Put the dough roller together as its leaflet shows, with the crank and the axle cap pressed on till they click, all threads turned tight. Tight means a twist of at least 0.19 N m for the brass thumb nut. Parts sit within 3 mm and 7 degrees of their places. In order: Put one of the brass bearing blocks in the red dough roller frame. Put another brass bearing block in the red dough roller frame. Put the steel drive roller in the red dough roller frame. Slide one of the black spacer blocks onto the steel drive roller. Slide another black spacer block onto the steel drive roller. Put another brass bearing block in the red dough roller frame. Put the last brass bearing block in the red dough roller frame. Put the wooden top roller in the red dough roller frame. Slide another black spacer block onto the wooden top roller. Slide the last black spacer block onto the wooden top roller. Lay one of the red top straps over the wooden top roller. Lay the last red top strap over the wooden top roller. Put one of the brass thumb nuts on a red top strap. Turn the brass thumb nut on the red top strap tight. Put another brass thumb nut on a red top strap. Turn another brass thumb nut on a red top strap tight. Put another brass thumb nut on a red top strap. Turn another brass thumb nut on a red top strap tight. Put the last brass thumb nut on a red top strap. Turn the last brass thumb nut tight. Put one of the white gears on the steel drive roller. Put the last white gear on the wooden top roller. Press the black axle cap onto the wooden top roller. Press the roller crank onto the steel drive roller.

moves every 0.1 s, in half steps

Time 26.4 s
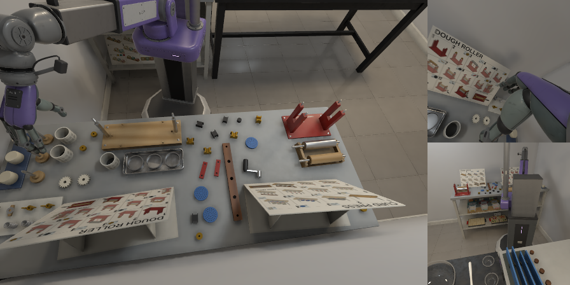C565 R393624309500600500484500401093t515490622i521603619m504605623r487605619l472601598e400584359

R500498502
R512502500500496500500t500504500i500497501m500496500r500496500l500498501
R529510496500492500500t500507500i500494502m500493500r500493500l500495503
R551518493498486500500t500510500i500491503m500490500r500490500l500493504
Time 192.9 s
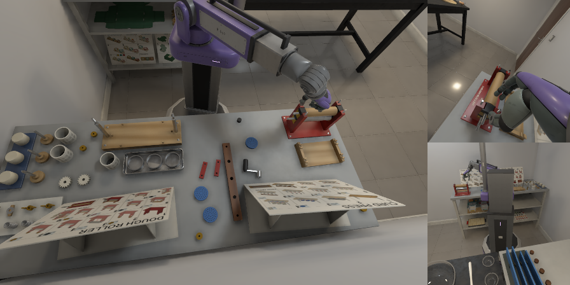C565 R600660369493597522600507503034t514523622i523572623m506572623r492532578l482532570e560613373

R464498471515540526500
R458508466518548529500
R455518464518554531500
R453524461516556530500
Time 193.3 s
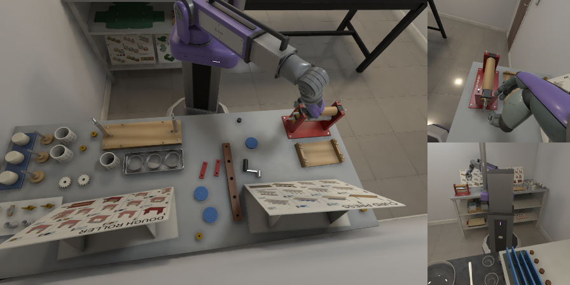C565 R592662363484591538592527473034t514523622i523572623m506572623r492532578l482532570e557612368

R451528463514558532500
R451530463514560532500
R449532461512560532500
R449532461508560529500
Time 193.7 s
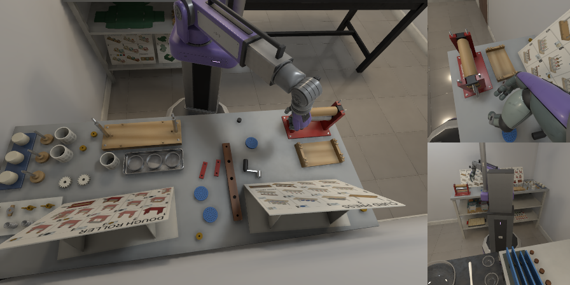C565 R582668356485582555565550443034t514523622i523572623m506572623r492532578l482532570e554616362

R449532461506560529500
R447532462504562529500
R445530460502562529500
R443528462500562528500
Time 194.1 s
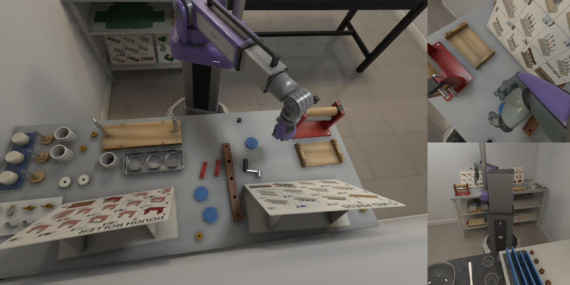C565 R571674348496578563523562425034t514523622i523572623m506572623r492532578l482532570e550620358

R443530462498562528500
R441530462496562528500
R439526461494562527500
R436526463492562527500
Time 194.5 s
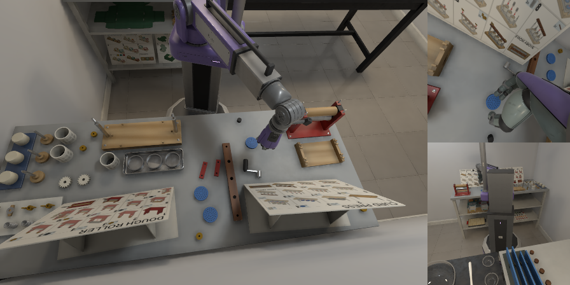C565 R560681339509579561476561425034t514523622i523572623m506572623r492532578l482532570e545624353

R434524465490562529500
R432524465488562529500
R430522464486562528500
R430520466484560528500
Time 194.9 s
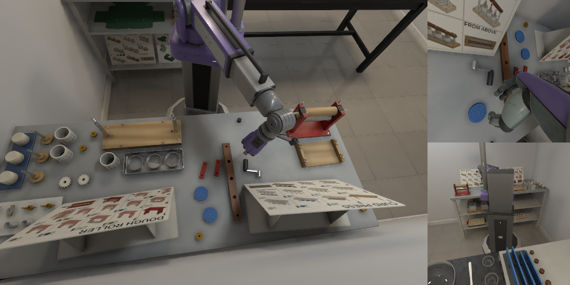C565 R546686331518585549434547442034t514523622i523572623m506572623r492532578l482532570e541629348

R428518468482560528500
R425516470480558528500
R425516472478558527500
R425516474476556529500
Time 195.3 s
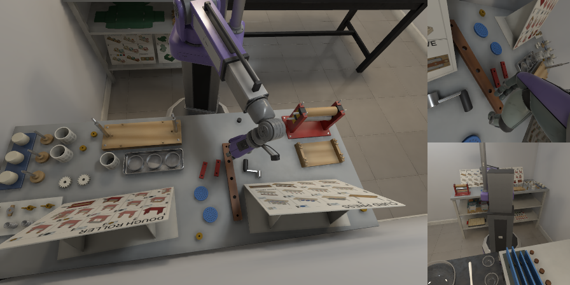C565 R533690325518593531410529468034t514523622i523572623m506572623r492532578l482532570e536634344

R427514476476552527500
R432514479476548525500
R444516484479540521500
R453518488481532520500
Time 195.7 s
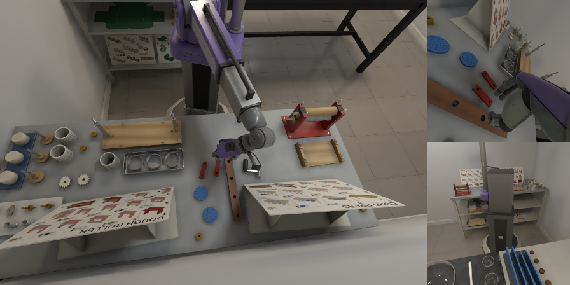C565 R517694319507599508400507504034t514523622i523572623m506572623r492532578l482532570e531639341

R465520493486522514500
R476520497491514509500
R488512498
hold
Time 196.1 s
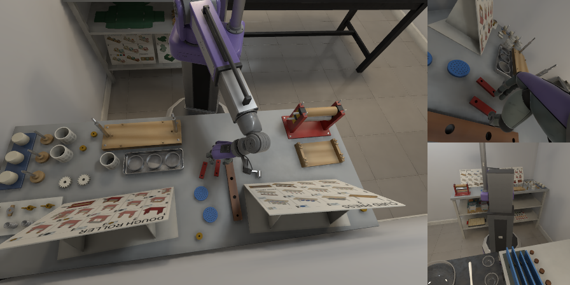C565 R511698317500600500401500515034t514523622i523572623m506572623r492532578l482532570e530644340

hold
R498498502500500500500
hold
R498506500t501503500i500499500m500498500
R499522494t501505499i501500500
R497534492t502517495i500493499m500492498r500499497l501499498
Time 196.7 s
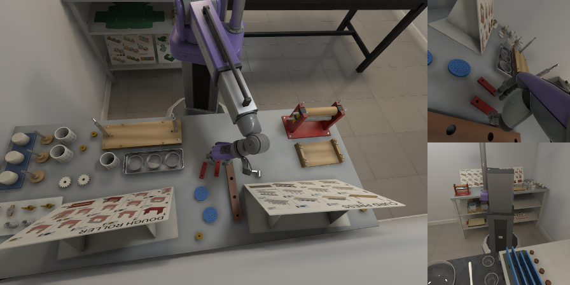C565 R511700316500600500401500515031t515525622i523571623m506571623r492532578l482532570e530646339

R497540494t500501500i500499500m500499500r499500500l500500501
R498538498t500503500i500499500m500498500l500500501
R498532500t499492502m500503501r500500501
R498518502i500501501
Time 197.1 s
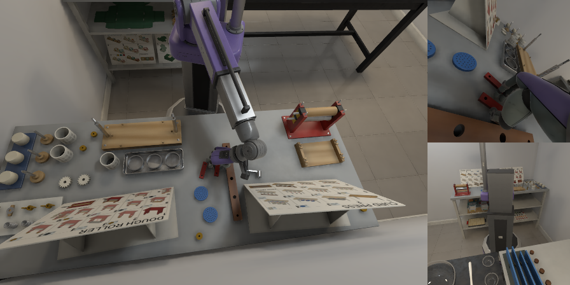C565 R511708315500600500401500515024t515530621i524569622m506568622r491531578l481532570e530653338

Rt500495501
hold
R500502502m500502501
Rt499496502
Rt499498502i500495500m500500501
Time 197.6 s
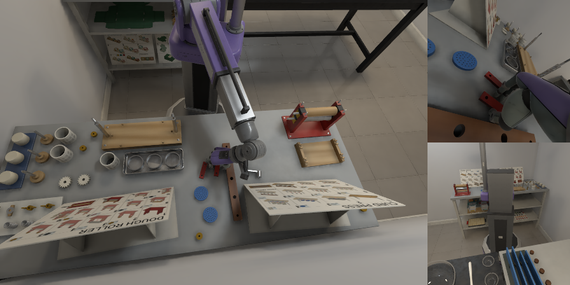C565 R511709315500600500401500515026t516528621i524570623m506569622r492531578l482532570e530654338

Rt499502501i500492499m500496500
Rt499503500i500491499m500495500
Rt499504500i500494499m500495500
Rt499501500i500501500m500495500
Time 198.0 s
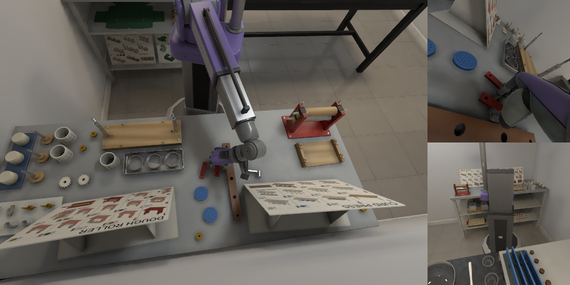C565 R511708315500600500401500515019t516529622i524562623m506564623r492531578l482532570e530653338

R498504502500500502500t499499500m500495500
Rt499501500i500501500m500499500
Rt500507498i499497500m500498499r500500498l501500499
Rt501514496i499494499m500496498r500499496l502499497
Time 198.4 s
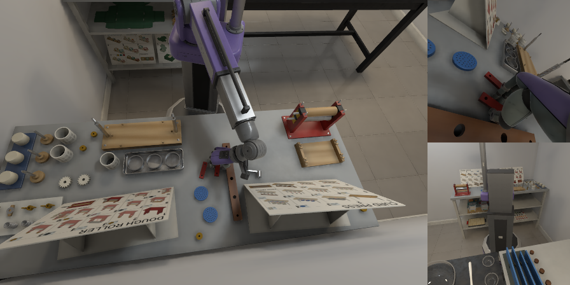C565 R511708315500600500401500515018t516529622i524563623m506562623r492531578l482532570e530654338

R498504502t501516495i499493499m500493497r500499496l502499496
Rr500499496l502499496
Ri499492498m499492497r500499496l502499496
Ri499493498r500499496l501499496
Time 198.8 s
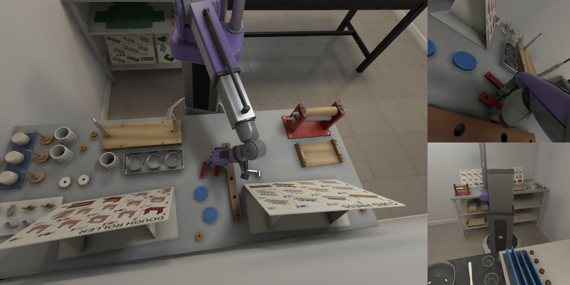C565 R511708315500600500401500515016t516531621i523561623m506562623r492530573l483530565e530654338

Rr500499496l501499496
Rr500499496
Rr500499496l501500498
R498492502
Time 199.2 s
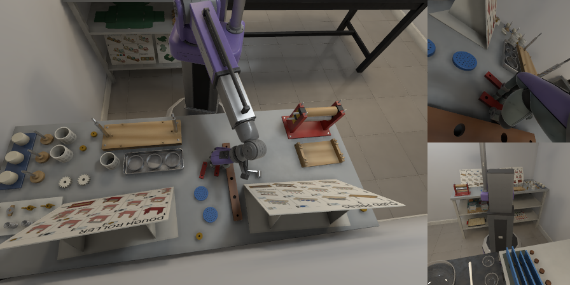C565 R511709315500600500401500515015t516531621i523561622m506562623r492529569l484529560e530654338

R500474500r500499496l500501499
R512454502503492496500
R534442503507480491500
R558444506514468486500r500500497l500501499
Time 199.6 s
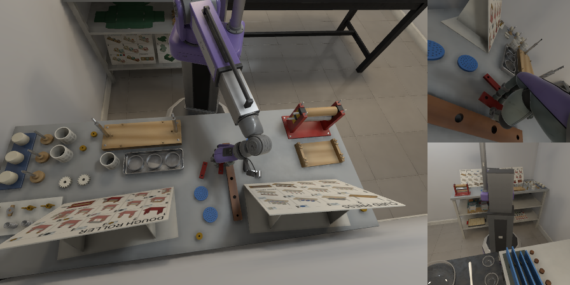C565 R516699316504600504400503506015t516531621i523561622m506561623r492528566l483530558e532646339

R578456507519456480500
R593468511519446478500
R601476514519440476500
R602480520519438476500r500501498l501500500
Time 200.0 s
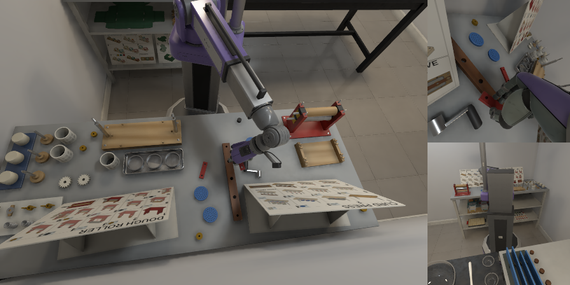C565 R536693318513597521407520469015t516531621i523561622m506561623r492528565l483531557e541638342

R604482522519436476500
R603484526517436476500
R601484528513436478500
R601482532511434477500
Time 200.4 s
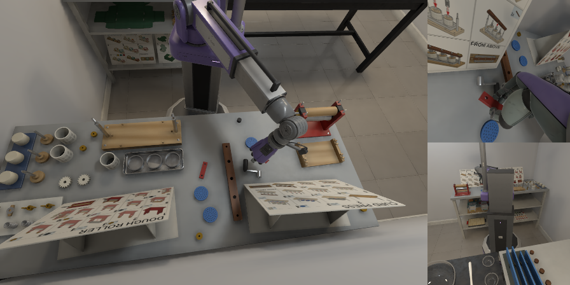C565 R555690323514592537429536439015t516531621i523561622m506561623r493529564l483531557e552633346

R598480536511434477500
R596478539509434479500
R595474541507434479500
R593474543505434480500
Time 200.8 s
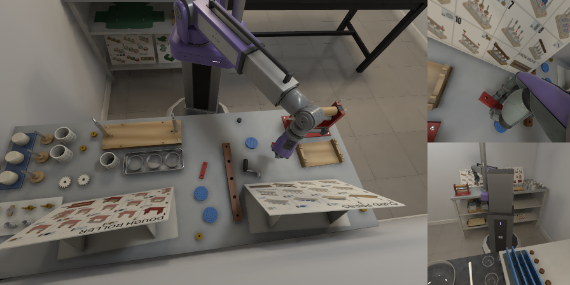C565 R578685332505587549476548416015t516531621i523561622m506561623r493529564l483531557e562628351

R591474545503434480500
R591472547501432480500
R588468548499434480500
R588468550497434479500
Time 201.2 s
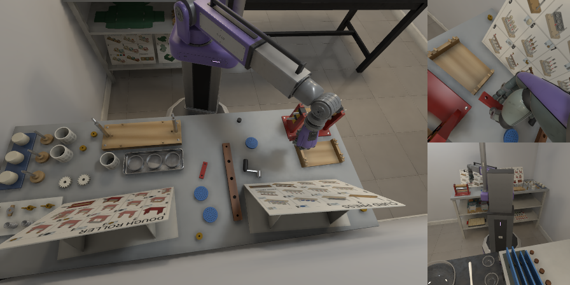C565 R596679341492588548524548416015t516531621i523561622m506561623r493529564l483531557e572624358

R585468554497434479500
R584466554495434479500
R581464555491436479500
R581464557489436478500
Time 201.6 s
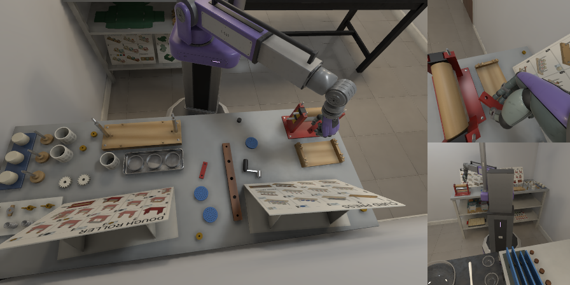C565 R614673351484592536567538435015t516531621i523561622m506561623r493529564l483531557e581619365

R580462561487436476500
R578462561485436476500
R576462563483438476500
R572464562483442476500
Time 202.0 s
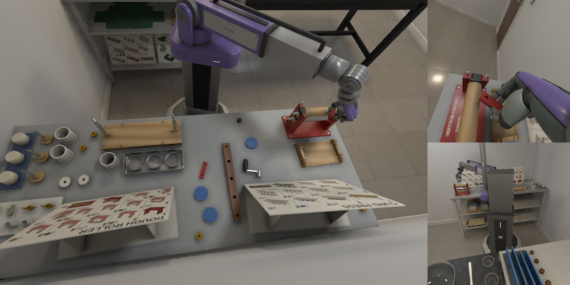C565 R631665363486597518593519470015t516531621i523561622m506561623r493529564l483531557e590614374

R567468560483446477500
R559474553485452480500
R550482547487460480500
R537494537488470484500
